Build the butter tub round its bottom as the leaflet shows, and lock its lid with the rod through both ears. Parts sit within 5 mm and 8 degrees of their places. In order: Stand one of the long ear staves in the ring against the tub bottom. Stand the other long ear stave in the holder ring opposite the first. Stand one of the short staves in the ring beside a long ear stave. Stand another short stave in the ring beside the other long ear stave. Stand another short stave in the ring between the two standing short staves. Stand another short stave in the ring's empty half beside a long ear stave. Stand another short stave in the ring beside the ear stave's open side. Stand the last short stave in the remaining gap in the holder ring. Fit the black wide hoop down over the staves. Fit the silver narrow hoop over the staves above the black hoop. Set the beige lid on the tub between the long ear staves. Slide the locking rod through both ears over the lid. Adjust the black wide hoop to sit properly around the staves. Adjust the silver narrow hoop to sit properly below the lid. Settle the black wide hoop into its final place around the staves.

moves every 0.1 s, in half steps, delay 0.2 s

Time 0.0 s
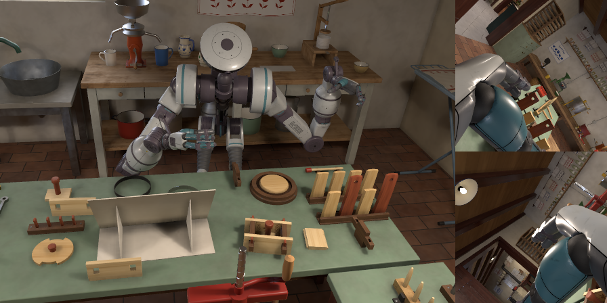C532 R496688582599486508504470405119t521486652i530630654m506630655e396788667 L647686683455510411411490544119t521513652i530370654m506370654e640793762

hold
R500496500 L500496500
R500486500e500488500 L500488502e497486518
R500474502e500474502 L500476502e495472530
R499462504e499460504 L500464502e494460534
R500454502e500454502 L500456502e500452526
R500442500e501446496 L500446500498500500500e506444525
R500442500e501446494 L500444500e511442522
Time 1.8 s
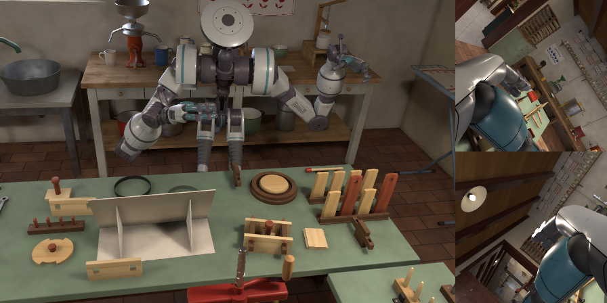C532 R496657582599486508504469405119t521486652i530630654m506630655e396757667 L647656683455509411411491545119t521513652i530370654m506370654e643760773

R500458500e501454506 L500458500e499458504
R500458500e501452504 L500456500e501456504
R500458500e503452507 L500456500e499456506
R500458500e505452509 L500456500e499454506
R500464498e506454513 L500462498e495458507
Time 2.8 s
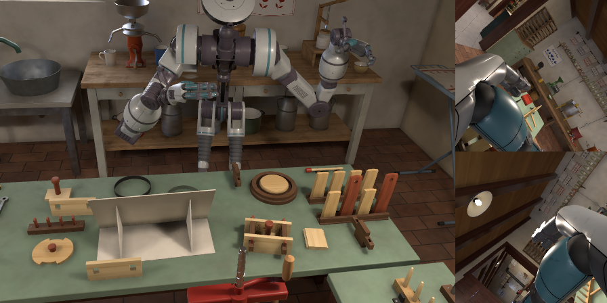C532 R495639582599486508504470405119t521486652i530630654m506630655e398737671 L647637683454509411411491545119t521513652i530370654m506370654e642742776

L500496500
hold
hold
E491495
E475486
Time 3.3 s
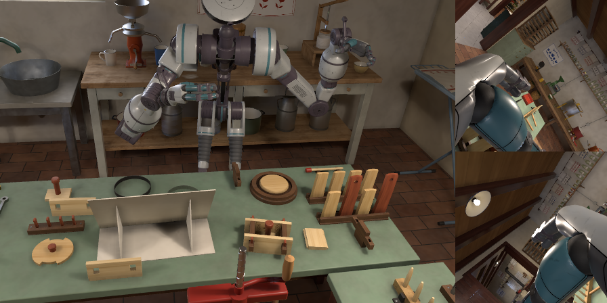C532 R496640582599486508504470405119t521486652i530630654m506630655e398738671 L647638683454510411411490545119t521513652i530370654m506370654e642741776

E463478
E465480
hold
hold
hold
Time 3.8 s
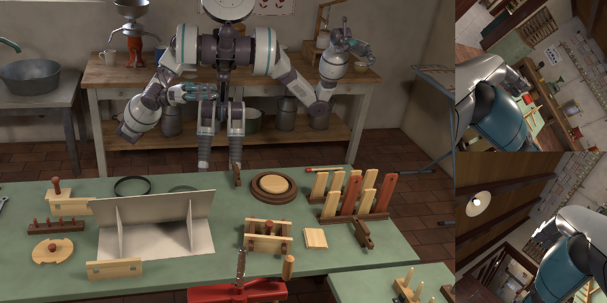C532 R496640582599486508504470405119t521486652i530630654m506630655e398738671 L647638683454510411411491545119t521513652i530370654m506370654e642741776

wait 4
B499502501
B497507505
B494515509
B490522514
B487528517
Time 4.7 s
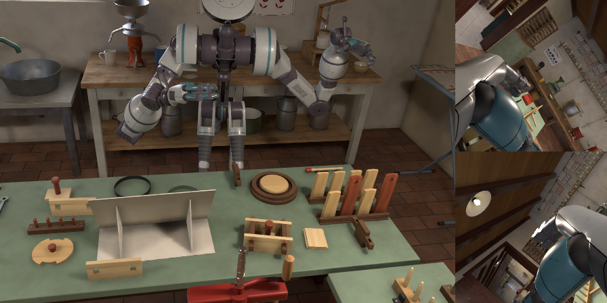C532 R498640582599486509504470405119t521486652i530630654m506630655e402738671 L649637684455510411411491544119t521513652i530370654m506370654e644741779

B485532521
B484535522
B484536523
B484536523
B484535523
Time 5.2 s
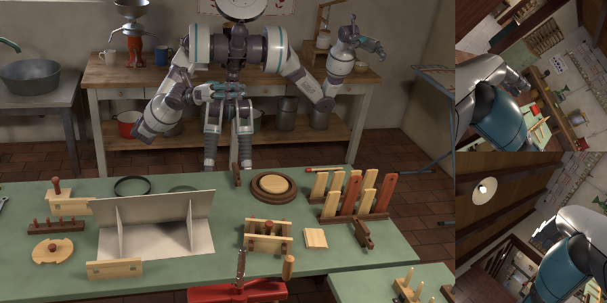C532 R522639589598486515510470405119t521486652i530630654m506630655e419738671 L667638700460510409408491539119t521513652i530370654m506370654e655741792

B485532520
B488527517
B491521514
B494515510
hold
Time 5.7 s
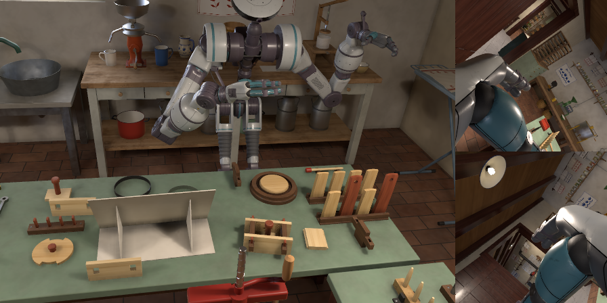C532 R553639600596486522517470406119t521486652i530630654m506630655e445738674 L689638722468509406406490532119t521513652i530370654m506370654e670741813

hold
hold
hold
hold
hold
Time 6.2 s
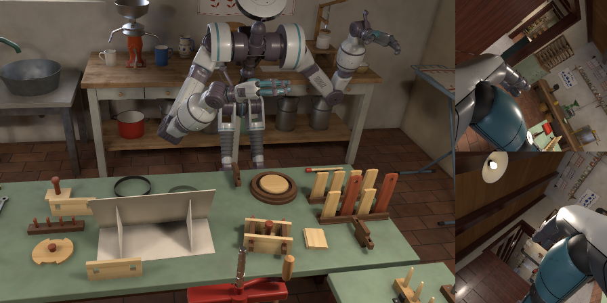C532 R557640601596486523518470406119t521486652i530630654m506630655e447738674 L691638724469510405405491530119t521513652i530370654m506370654e671741815

hold
hold
hold
hold
hold
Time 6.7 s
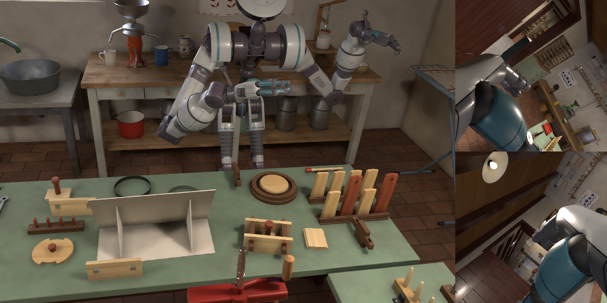C532 R557639601596486523519470406119t521486652i530630654m506630655e447738674 L692638724469509405405490530119t521513652i530370654m506370654e671741815

hold
Li501500500
Li502500500m501500500
Li503500500m502500500
Lm503500500
Li502499500
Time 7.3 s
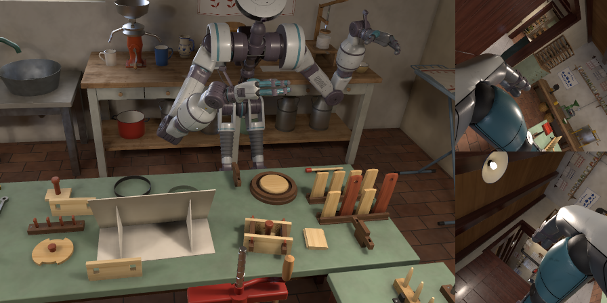C532 R557639601596486523519470406119t521486652i530630654m506630655e447738674 L691638724469510405405491530119t521514652i531371654m506370654e671741815

hold
hold
hold
R501520494496504513500 L513514474502504502500i500501500
R502542488493508527500 L526528446504510503500t500494501i500503501m500503500
R496564477489514541500 L533542418503516505500t500499500i500504501m500501500
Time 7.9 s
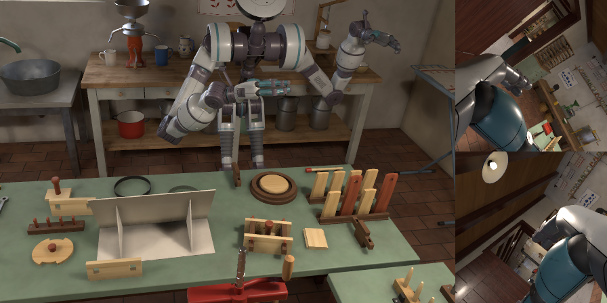C532 R557639601596486523519470406119t521486652i530630654m506630655e447738674 L691638724469509405405491530119t521514652i534370653m509370654e671741815

R487578469487518549500 L533548404506518503500t500497501i500504501m500504500
R476586463486520554500 L526548395506518503500t500495501m500502500
R464586461486520556500 L517546391506518501500t500488503i500504501m500505501
R452582461486522554500 L507542390508516499500t500497500i500502500m500502500
R442578459489522553500 L500540386509516497500t500499500i500504500m500505500
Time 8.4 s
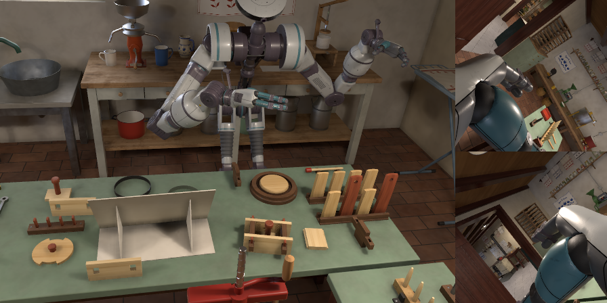C532 R555659593596525510518468407119t521486652i530630654m506630655e431727674 L698648702455512412411486544113t522508653i534375655m509373654e675740811

R434572460489522549500 L489536386509518495500
R428566461490520547500 L483534385507518493500t500495501i500502500m500503500
R421558464492520545500 L477530386508518491500t500501500i500499500m500501500
R415554465492520545500 L471528387508518491500t500498499i500503500m500504500
R410546466492522543500 L464524390510518490500m500504500
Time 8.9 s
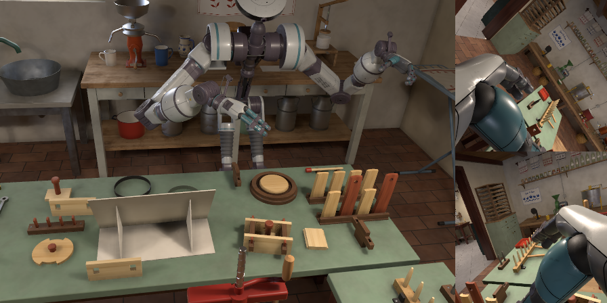C532 R538680583577563489515465407119t521486652i530630654m506630655e418717677 L695658675441520422419486557103t522503654i533380655m509379655e686731804

R408544468493522541500 L460524392510516490500m500505500
R404536471493522539500 L454520392508516487500t500497500i500503500
R399532474493520539500 L448520393509518485500t500491501i500503500m500504500
R398524478493520537500e460460521 L443516397509518483500t500478501i500509501m500510500
R402520481494520535500e462462522 L442516403509518483500t500498500i500500499m500502500
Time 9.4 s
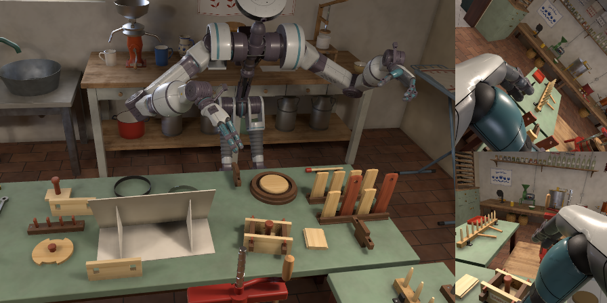C532 R514692573547584473510464407119t521486652i530630654m506630655e408708682 L685665648432532434428488569097t522501653i533384655m509384655e701713792

R419512486495516528500 L453512423507514485500t500502499i500502499m500502500
R443508492499512520500 L465508447504508489500t500504499i500498499m500500499
R456504494498510514500 L472506461503506492500t500503499i500502500m501500500
R460502495498508514500 L472504463503506492500
R460502495498508514500 L474504463503506492500t500501500m500501500e522392481
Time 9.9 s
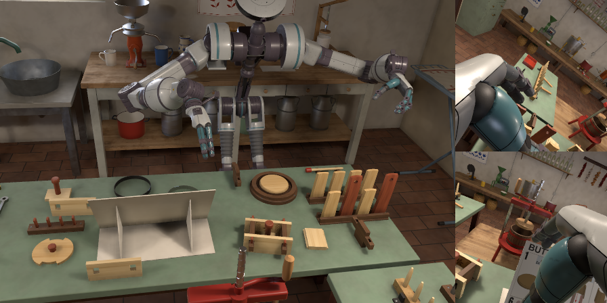C532 R494696569523591465507463407119t521486652i530630654m506630655e402702686 L674668630428544446436491577085t522494653i533387654m509389654e710692784

R464502496498506510500 L479504470503506492500t500499500i500502500e514426480
R470502497499506508500 L484504475501504492500e505476472
R476500500499506508500 L485504479501504494500e498522463
R480498499499504508500 L485502479501504494500e495542459
R478498498499504508500 L483504479503504494500e492552452
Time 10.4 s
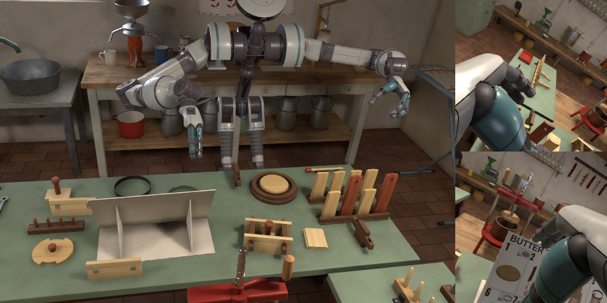C532 R483697568511592462504462408119t521486652i530630654m506630655e399699688 L667670622429550451440493580083t522494653i533390655m509390654e714676777

R476500498499504508500 L481504478503504494500e490552452
R474500497499506506500 L481502478503504494500e490546454
R474500499499506506500 L481504478503504494500e488542453
R474502499499504508500 L480504476503504494500t500498500i500502500m500502500e485546445
R470500499498506510500 L466508460504508487500t500496500m500501500e471566410
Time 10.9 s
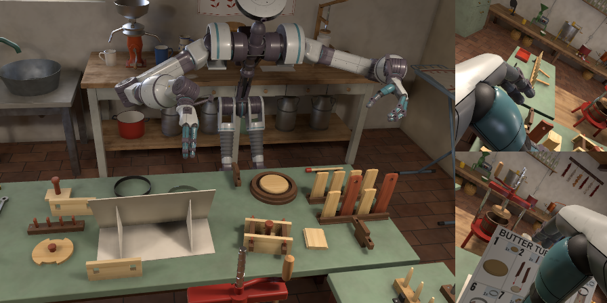C532 R477696567504592461503461408119t521486652i530630654m506630655e397697690 L664671617429555455443494582083t522494653i533390655m509390654e712688765

R464502498500508512500 L448514440507514481500t500490500i500504500m500504500e462564380
R466498496498506510500 L430514423509518473500t500497500m500503500e459538361
L419518415512518468500t500496500i500503500
L413518416513520460500t500488500i500507500m500507500
L413518416512522455500t500499500i500503500m500503500
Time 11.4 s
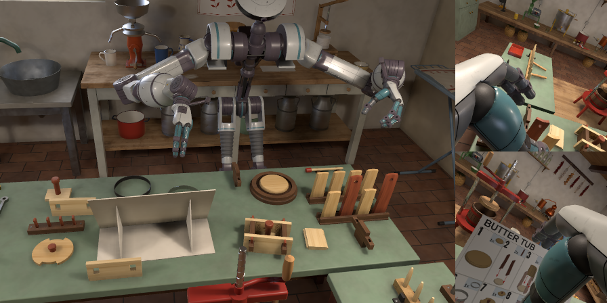C532 R470697567494591460502460408119t521486652i530630654m506630655e395695691 L652675604434567466452497587073t522487653i533394655m509394654e703699736

R500500502 L419522419513522449500t500499500i500505500m500505500
L426526422514520446500t500497500i500503500m500503500
L439522429514518444500t499500500i500501500m500501500
L454520435514514444500t500498500i500503500m500503500
L473514443512512441500t500498500i500505500m500505500
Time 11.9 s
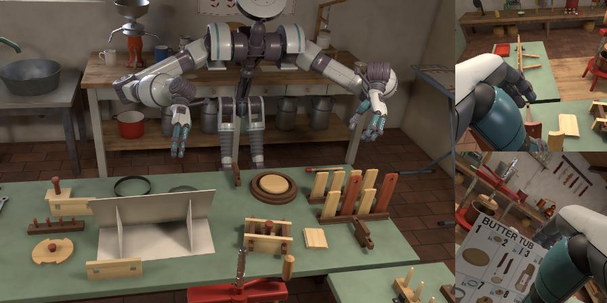C532 R469697567494591460502460408119t521486652i530630654m506630655e395695691 L635680586459590484467502594063t522483653i533400655m509400654e692694708

L491510450513510439500
L510522457513508439500i500501500m500501500e461446446
L527542462513506439500t501487498i500506499m500505499
L536564470511504447500t500499500i500503500m500502500
L533580475509502459500t500498500i500502500
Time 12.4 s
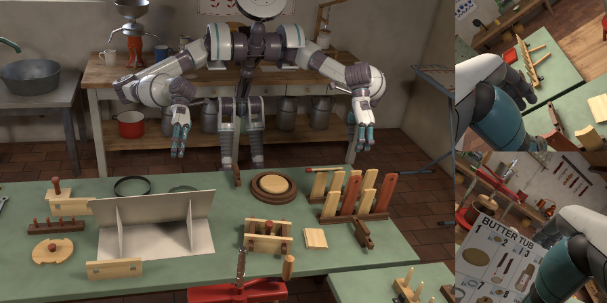C532 R469697567494591460502460408119t521486652i530630654m506630655e395695692 L631685572506600498479503598054t522479653i533405655m509405654e678681687

L521578483505502472500t500491498i500506499m500506499
L511570494t499498500i500502500m500502500
L504556501499500496500t499498500i500504500m500504500
L504550503t499502501i500502501m500503501e507520509
L502538500t500502501i500500501m500500501
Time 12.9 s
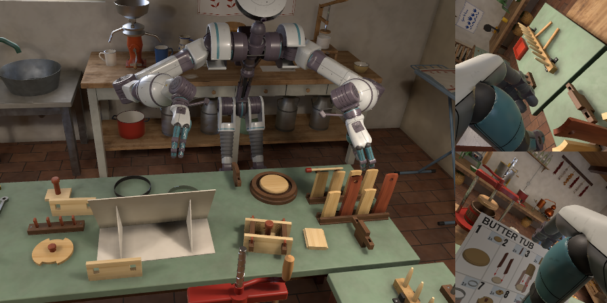C532 R469697567495591460502460409119t521486652i530630654m506630655e395695692 L638703567537593504483502598038t522469652i533411654m509410654e674683684

L500520500t501491499i500504499m500504499
Lt500500501i500501500m500501500
L500500500t500496499i500503499m500502499
Lt501490498i500507499m500506499
Lt500502500i501500500m500500501
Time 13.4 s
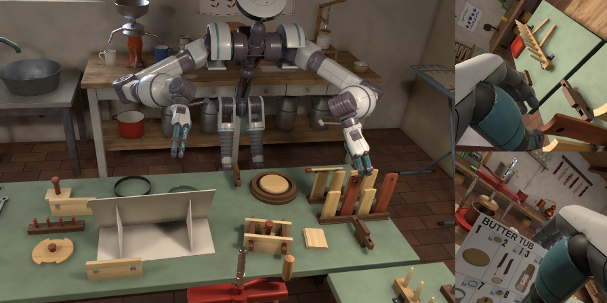C532 R469696567495591460502460409119t521486652i530630654m506630655e395695692 L639709567537593504482503598034t522468653i533414654m509413654e675684685

Li500498501m500499501
L496510501t499505501i500499501m500500501
L487526506t500499500i500501500m500501500
L484542507t501491499i500504499m500504499
L491548507t500498500i500502500m500502500
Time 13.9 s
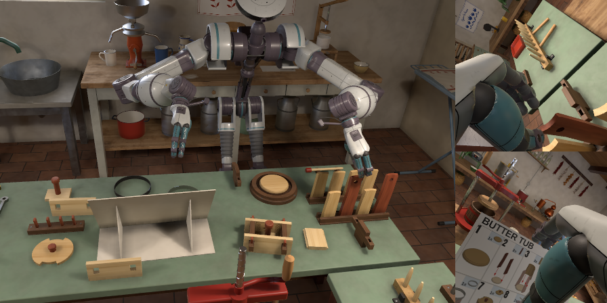C532 R469696567495591460502460409119t521486652i530630654m506630655e395695692 L638710568537593504482503598033t521469653i534415655m509415654e675686685

L498550502t500498500m500502500
L500550500500502500500t500493499i499504500m500504499
L500550500t499501501i500501500m500501500e503516509
L500544500t500498500i500502500m500502500
L500534500t499503501m500499501
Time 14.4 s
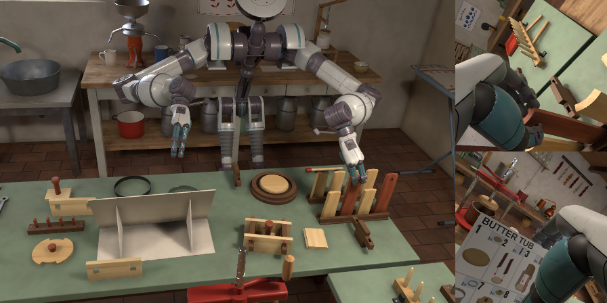C532 R469697567495591460502460409119t521486652i530630654m506630655e395695692 L636721568537593504483503598024t522463652i533418654m509418654e674691687

Lt500498500i500504500m500503500
L500506500t500497500i500504500m500504500
Lt500496500i500504500m500505500
Lt500497500i500504500m500504500
Lt500497500i500504500m500504500
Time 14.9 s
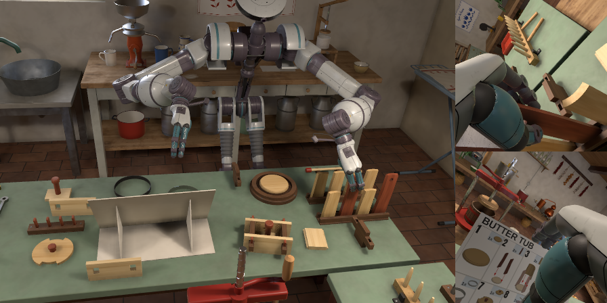C532 R469697567495591460502460409119t521486652i530630654m506630655e395695692 L636728568537593504483503599019t522461653i533423654m509422654e675693688

Lt500497500i500505500m500505500
Lt500499500i501500500
Li500501500m501500500
Lt501491497i499504498m500503498
L500500500t501482494i498509497m499507496
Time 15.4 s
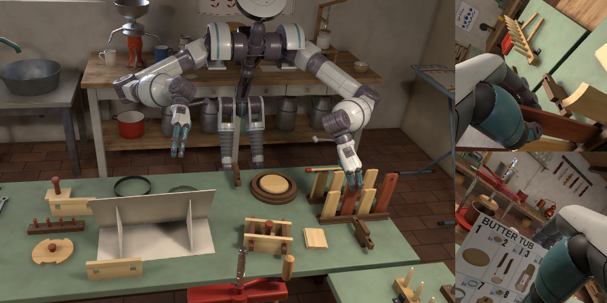C532 R469697567495591460502460409119t521486652i530630654m506630655e395695692 L636728568537593504483503599011t522459653i534427655m509428655e675693688

Lt502477492i498512496m499510495
hold
hold
Lm499510496
L500494500
L500474500
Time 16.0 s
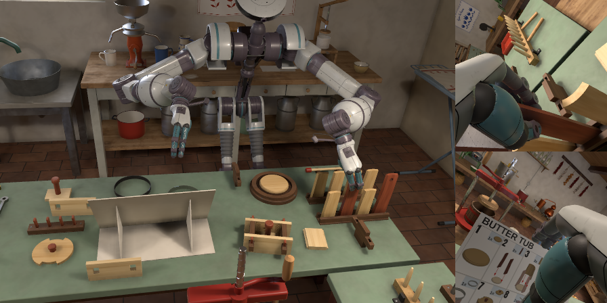C532 R469697567495591460502460409119t521486652i530630654m506630655e395695692 L636728568537593504483503599008t522456653i534428654m509428654e675693688

L500448502
L497418506500504500500
L496400511500510500500e513454496
L494390523500526500500e530450513
L491392537500542500500e544454530
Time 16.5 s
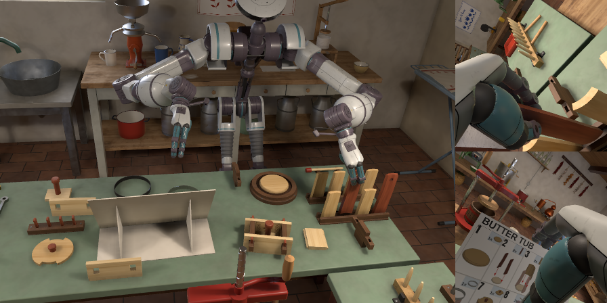C532 R469697567495591460502460409119t521486652i530630654m506630655e395695692 L636717569537593503485503599008t522456653i534428654m509428654e676687687

L489400553500552500500e551464543
L486408567502554500500e554468550
L478420579502554500500e553472556
L472432589502554502500e551478560
L463448595502554502500e548486561
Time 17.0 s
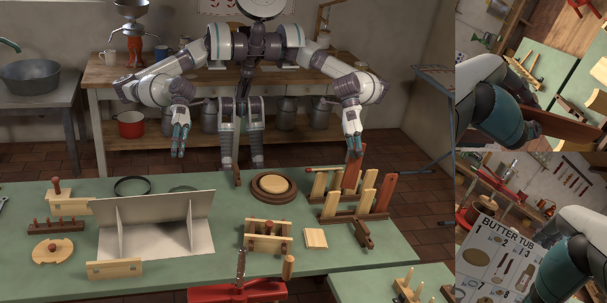C532 R469696567495591460502460409119t521486652i530630654m506630655e395695692 L634693578537592490518503598008t522456653i534428654m509428654e685679695

L457468598502554502500e542494560
L447492594502554502500
L436508586502554502500
L427536570504554501500
L420552553504554501500
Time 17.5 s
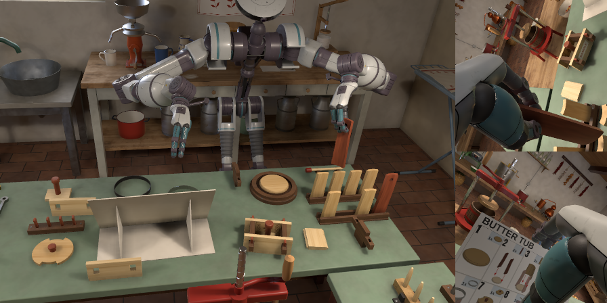C532 R469696567495591459502459409119t521486652i530630654m506630655e395695692 L622682603528592473564503576008t522456653i534428654m509428654e698677712

L417566534504556501500
L415574524502556502500
L417576520502554502500
L419578522502550500500e479540482
L423580523502536500500
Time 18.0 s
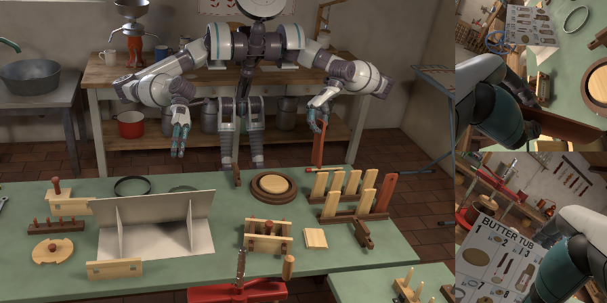C532 R469697567495591460502460409119t521486652i530630654m506630655e395695692 L604694613514592464590502543008t522456653i534428654m509428654e697684713

L427578522502520500500
L445564515
L462548508
L483526503500500502500
hold
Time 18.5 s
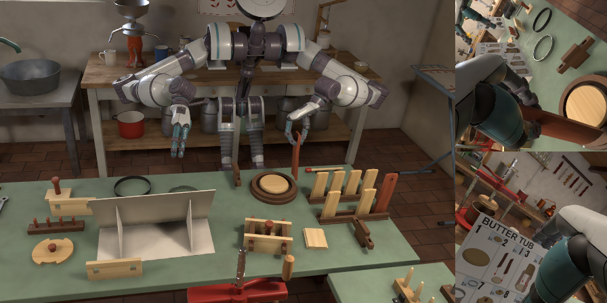C532 R469697567494591460502460409119t521486652i530630654m506630655e395695692 L584714618505593463598502518008t522456653i534428654m509428654e691695708

hold
L500498500
hold
L498502500
L500506502500500502500t504479493i498511496
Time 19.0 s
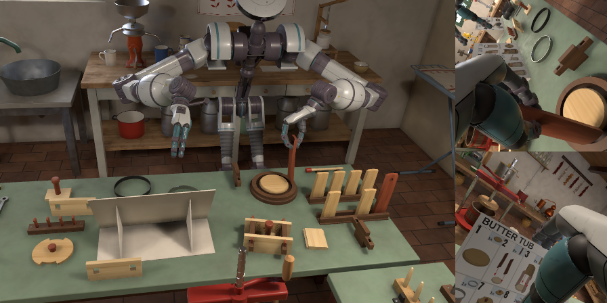C532 R469696567495591460502460409119t521486652i530630654m506630655e395695692 L583716619504593463598503518008t522456653i534428654m509428654e690696708

L499510504
L501512504502500502500
L499512504502500502500
L500512502501498504500
L500510502
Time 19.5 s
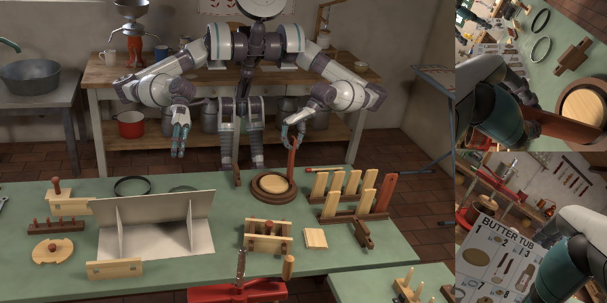C532 R469696567495591460502460409119t521486652i530630654m506630655e395695692 L583718619503593463598504518007t522456653i534428654m509428654e691698710

L502512502
L502512502
L500512500
L500512500
L500512500
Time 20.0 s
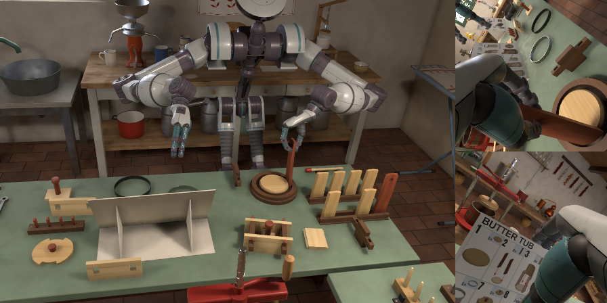C532 R469697567495591460502460409119t521486652i530630654m506630655e395695692 L583721620502593464598506518007t522456653i534428654m509428654e691699711

L500512500
L500512500
L500512500
L500512500
L500512500
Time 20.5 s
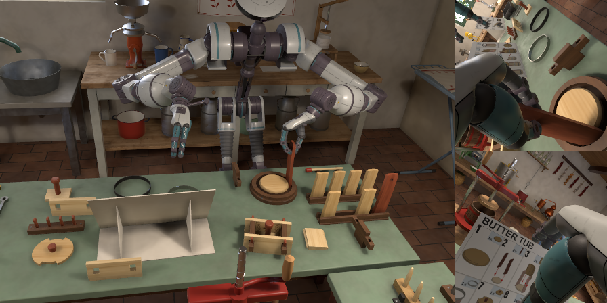C532 R469697567495591460502460409119t521486652i530630654m506630655e395695692 L583724620502593464598506518007t522456653i534428654m509428654e691701712

L500500500
hold
hold
hold
hold
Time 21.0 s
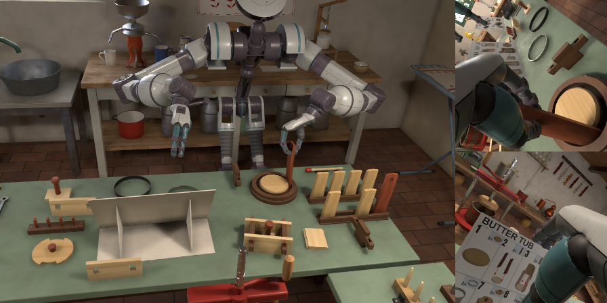C532 R469697567495591460502460409119t521486652i530630654m506630655e395695692 L583725620502593463598506518007t522456653i534428654m509428654e691701712

hold
Lt502483494i498509496m499508496
Lt501494498i499503499m500503499
Lt500501500i500499500m500499500
hold
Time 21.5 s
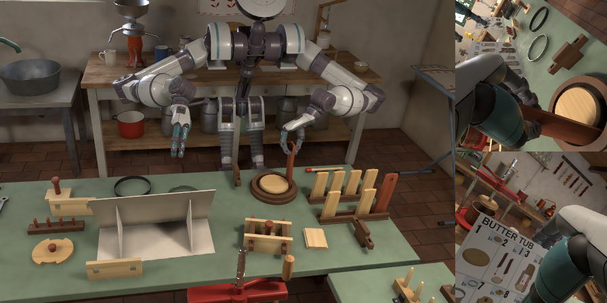C532 R469696567495591460502460409119t521486652i530630654m506630655e395695692 L583725620502593463598506518008t522456653i533428654m509428654e691701712

Lt500501500i500499500m500499500
Lm500499500
Lt500502500i500498500m500497500
Lt500507500i500493500m500493500
Lt500508500i500492500m500493500
Lt500505500i500495500
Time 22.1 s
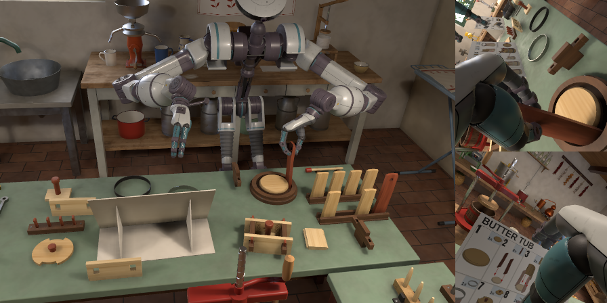C532 R469697567495591460502460409119t521486652i530630654m506630655e395695692 L583725620502593463598506518016t522460653i533424655m509424654e691701712

hold
hold
L500498500
L500478500
L500454500
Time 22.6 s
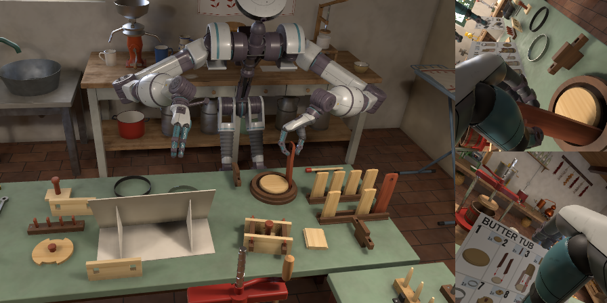C532 R469697567495591460502460409119t521486652i530630654m506630655e395695692 L583725620502593463598506518026t522465653i533419655m509419654e691701712

L500436500
L502434500
L520434491502494500500
L542440479504484501500t500501500
L569452465508470503500
